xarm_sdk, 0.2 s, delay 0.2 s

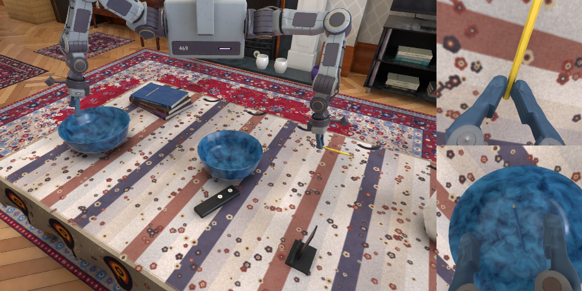R 230 -503 186, 17 -25 -95, -83 -56 0, 72. L 292 449 71, 11 18 -98, 86 -51 0, 6. Base. Camera 1190 48 746, -80 0 -61, 0 100 1
right.set_servo_cartesian([230.1, -502.7, 186.0, 179.9, -17.7, -55.7])
right.set_gripper_position(850)
left.set_servo_cartesian([292.2, 449.1, 71.1, 179.9, -12.3, 59.1])
left.set_gripper_position(66)
base.move(0.0, 0.0, 0.0)

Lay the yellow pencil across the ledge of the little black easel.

right.set_servo_cartesian([230.2, -502.9, 186.0, 179.8, -17.8, -55.7])
left.set_servo_cartesian([292.3, 449.4, 163.0, 180.1, -18.2, 59.0])
left.set_gripper_position(37)
base.move(-0.1, -0.1, 0.0)
